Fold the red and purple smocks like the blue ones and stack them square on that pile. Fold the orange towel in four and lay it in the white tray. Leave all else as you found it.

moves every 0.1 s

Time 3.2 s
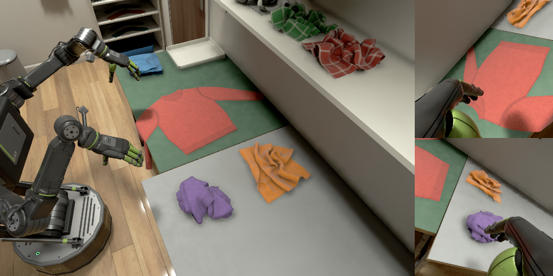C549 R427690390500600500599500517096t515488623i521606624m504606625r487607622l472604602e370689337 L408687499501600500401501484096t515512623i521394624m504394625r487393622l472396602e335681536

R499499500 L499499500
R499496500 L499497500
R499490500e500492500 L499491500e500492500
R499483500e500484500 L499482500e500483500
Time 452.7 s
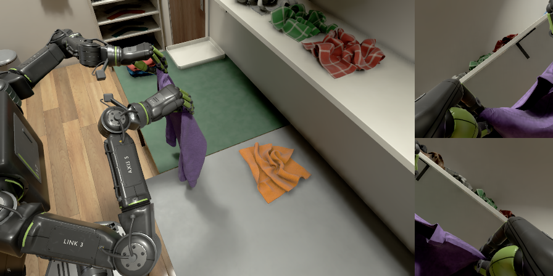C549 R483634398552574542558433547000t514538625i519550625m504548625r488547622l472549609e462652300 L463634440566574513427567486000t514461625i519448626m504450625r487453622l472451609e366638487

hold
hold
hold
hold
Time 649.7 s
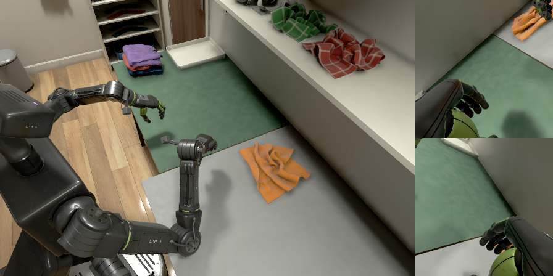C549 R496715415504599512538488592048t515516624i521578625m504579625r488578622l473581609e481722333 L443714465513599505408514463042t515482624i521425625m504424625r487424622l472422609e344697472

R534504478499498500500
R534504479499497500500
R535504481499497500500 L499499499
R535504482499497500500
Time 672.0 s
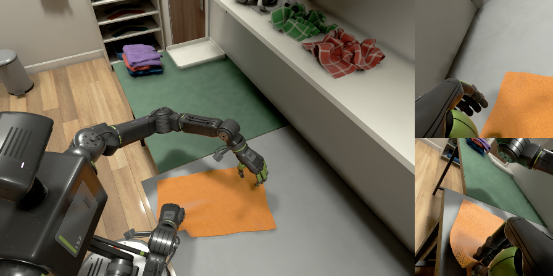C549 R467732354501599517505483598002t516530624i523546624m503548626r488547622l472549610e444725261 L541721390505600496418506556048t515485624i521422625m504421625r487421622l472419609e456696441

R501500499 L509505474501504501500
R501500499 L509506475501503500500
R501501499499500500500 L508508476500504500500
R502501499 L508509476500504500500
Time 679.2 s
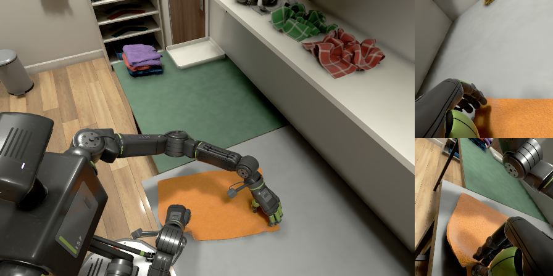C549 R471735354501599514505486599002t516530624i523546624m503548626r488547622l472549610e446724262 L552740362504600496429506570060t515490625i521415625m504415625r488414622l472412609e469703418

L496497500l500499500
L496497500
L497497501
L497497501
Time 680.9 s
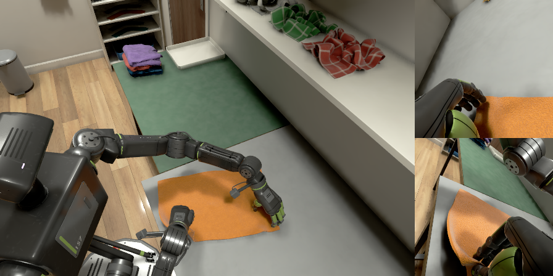C549 R475737354501599514505486599002t516530624i523546624m503548626r488547622l472549610e446724262 L554742363503600497429504570070t515496625i521411625m504411625r488410622l472408608e470702416

R504501500 L499507499
R502500500t502528490 L499507499501500500500l500501500
R501500499 L499505499l500499500
L499503499
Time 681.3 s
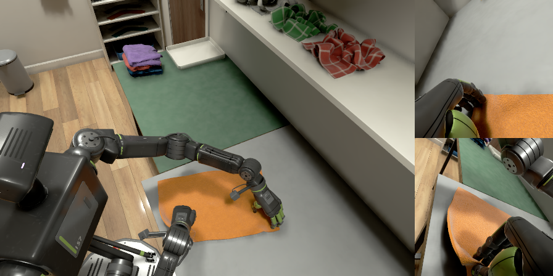C549 R476737354501599514505486599002t516530624i523546624m503548626r488547622l472549610e446724262 L554744363503600498429504570070t515496624i521411625m504411625r488410622l472409609e470703415

R500499499 Lt500499500
hold
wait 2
Lt500494500i500506500m500505500r500504500l500506501
hold
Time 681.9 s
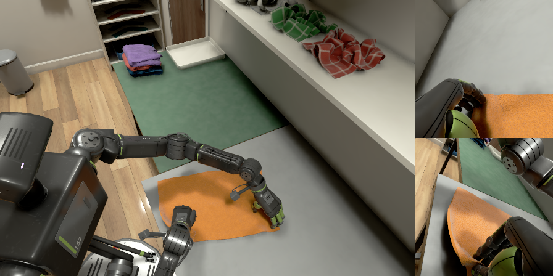C549 R476737354501599514505486599002t516530624i523546624m503548626r488547622l472549610e447724262 L554744362503600498429503570069t515496624i521412625m504411625r488411622l472411609e470703415

Lm500505500r500504500l500505500
Lt500494500i500505500m500505500r500505500l500504500
Lt500494500i500505500m500505500r500505500l500504500
Li500505500m500505500r500505500l500505500
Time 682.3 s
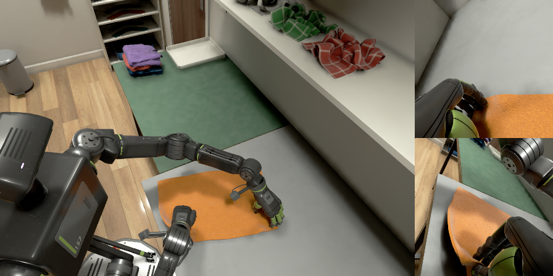C549 R476737354501599514505486599002t516530624i523546624m503548626r488547622l472549610e447724262 L554744362503600498429503570058t515492624i521419625m504418625r488417622l472418609e470703415

Lt500494500i500505500m500505500r500505500l500504500
Li500505500m500505500r500505500l500504500
Lt500494500i500505500m500505500r500505500l500504500
Li500505500m500505500r500505500l500504500
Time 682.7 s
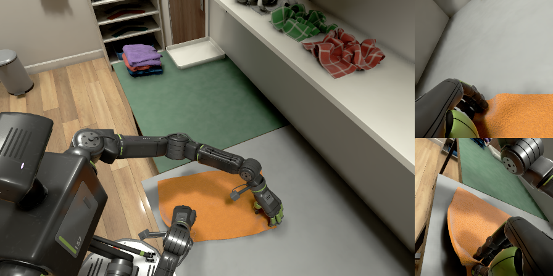C549 R476737354501599514505486599002t516530624i523546624m503548626r488547622l472549610e447724262 L554744362503600498429504570048t514488624i521425625m504424625r488423622l472423609e470703415

Lt501495500i500505500m500505500r500506500l500504500
Lt501495500i500505500m500505500r500506500l500505500
Lt501495500i500505500m500505500r500506500l500505500
Lt500494500i500505500m500505500r500506500l500505500
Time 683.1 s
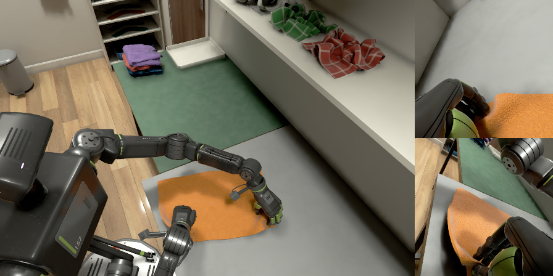C549 R476737354501599514505486599002t516530624i523546624m503548626r488547622l472549610e447724262 L554744362503600498429504570039t515484624i521431625m504430625r488431622l472429609e470703415

Li500505500m500505500r500506500l500505500
Lt500494500i500505500m500505500r500506500l500505500
Lt500495500i500505500m500505500r500506500l500506500
Lt500494500i500505500m500505500r500506500l501506500
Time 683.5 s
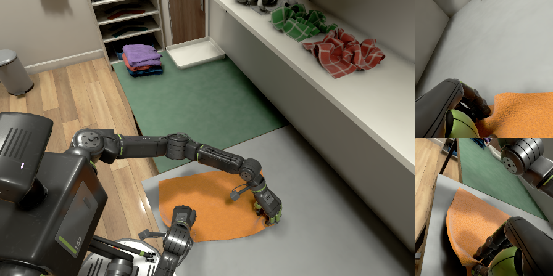C549 R476737354501599514505486599002t516530624i523546624m503548626r488547622l472549610e447724262 L554744362503600498429504570028t514480624i521437625m504436625r488438622l472436609e470703415

Lt501494500i500505500m500505500r500506500l501506500
Lt501494500i500505500m500505500r500506500l500506500
Lt500494500i500506500m500505500r500506499l500506500
Lt500494500i500506500m500505500r500506499l500506500
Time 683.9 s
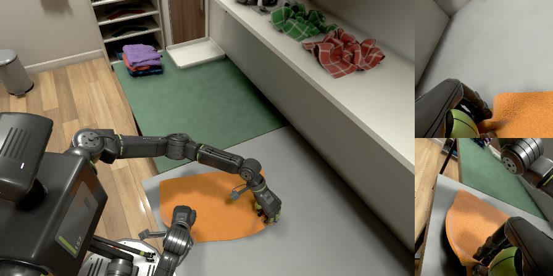C549 R476737354501599514505486599002t516530624i523546624m503548626r488547622l472549610e447724262 L554744362503600498429504570017t515475625i521443626m504442625r488446622l472443610e470703415

Lt500493500i500506500m500505500r500506500l500506500
Lt500493500i500506499m500505500l500506500
Lt500493500i500507499m500505500r500504500
L498503500t500492500m500505500
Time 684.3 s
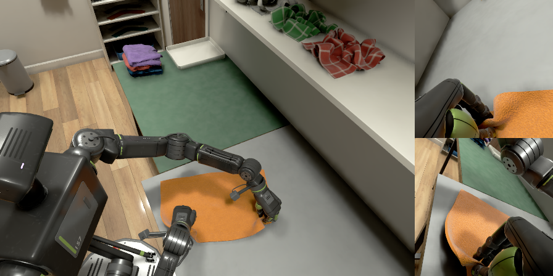C549 R476737354501599514505486599002t516530624i523546624m503548626r488547622l472549610e447724262 L554744362503600498429504570006t515470625i521449626m504448625r488452622l472450610e470703415

Lm500505500
Lt501489497i500504499m500502499
Lt502478493i499510496m500505497
Lt503469488i498516493m501508495
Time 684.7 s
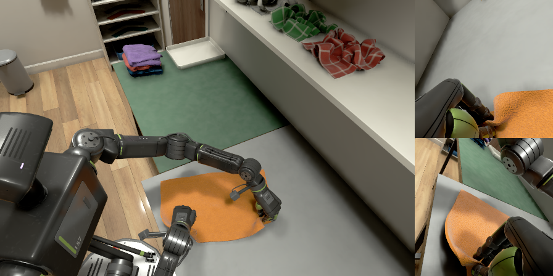C549 R476737354501599514505486599002t516530624i523546624m503548626r488547622l472549610e447724262 L554744362503600498429504570002t515468625i521451625m504450625r488453622l472451610e470703415

Lt503468487
hold
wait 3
L498503500
L497503501
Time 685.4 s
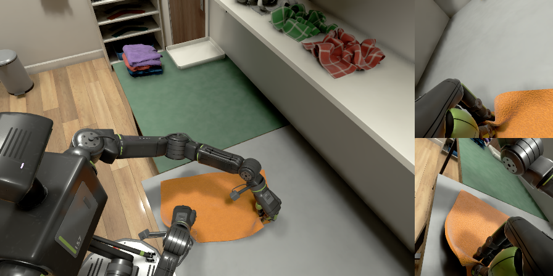C549 R476737354501599514505486599002t516530624i523546624m503548626r488547622l472549610e447724262 L554744363503600498429504570001t515467625i523452625m505450625r488453622l472451610e470703415

hold
L497503501
L496503502
L496503502500500501500
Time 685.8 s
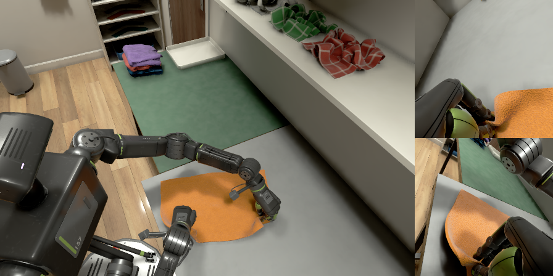C549 R476737354501599514505486599002t516530624i523546624m503548626r488547622l472549610e447724262 L554744363503600498429504571000t515467625i524452625m505450625r488453622l472451610e470703416

hold
L497503501
L496503502
hold
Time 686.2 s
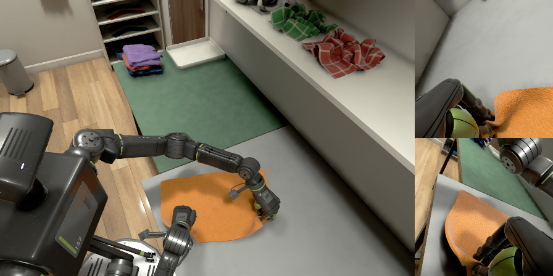C549 R476737354501599514505486599002t516530624i523546624m503548626r488547622l472549610e447724262 L553744363503600497429504570000t515467625i524452625m505450625r488453622l472451610e469704417

L496503502
L496503502
hold
L497503502
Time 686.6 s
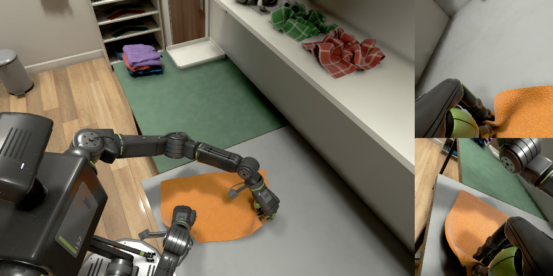C549 R476737354501599514505486599002t516530624i523546624m503548626r488547622l472549610e447724262 L553744364503600497429504571000t515467625i524452625m505450625r488453622l472451610e469704417

L496503502
L496502502
L496502502
L497503502
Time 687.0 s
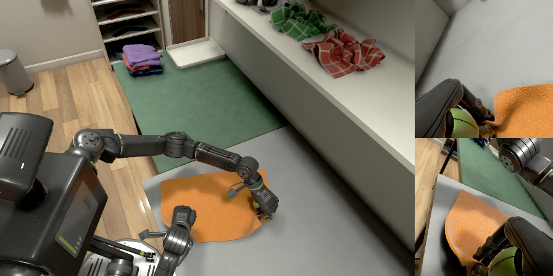C549 R476737354501599514505486599002t516530624i523546624m503548626r488547622l472549610e447724262 L552744364503600497429504570000t515467625i524452625m505450625r488453622l472451610e468704418

L497503502
L497502502
L496502502
L496502502
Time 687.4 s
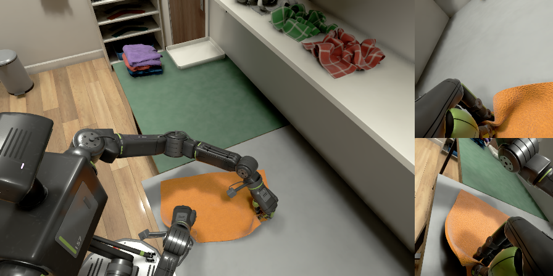C549 R476737354501599514505486599002t516530624i523546624m503548626r488547622l472549610e447724262 L551744365503600497429504570000t515467625i524452625m505450625r488453622l472451610e468704419

L497502502
L497502502
L497502502
L497502502
